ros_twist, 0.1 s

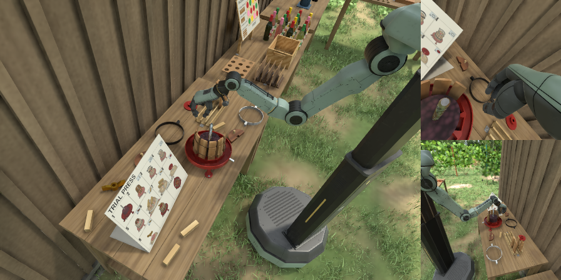R 518 504 236, 4 3 -100, 65 76 5, 22, tips 19 35 149, 31 77 150, 8 77 150, -14 48 79. Base. Camera -304 1028 1158, 53 -39 -75, -51 -85 8

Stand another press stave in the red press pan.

twist: {linear: {x: 0.166, y: -0.168, z: -0.014}, angular: {x: 0.02, y: 0.02, z: -0.20}}
gripper: {position: 0.022}
thumb: {thumb_x: 0.000, thumb_y: 0.000, thumb_z: 0.000}
index: {index_x: 0.000, index_y: 0.000, index_z: 0.000}
middle: {middle_x: 0.000, middle_y: 0.000, middle_z: 0.000}
ring: {ring_x: 0.000, ring_y: 0.000, ring_z: 0.000}
cmd_vel: {linear: {x: 0.000, y: 0.000}, angular: {z: 0.00}}
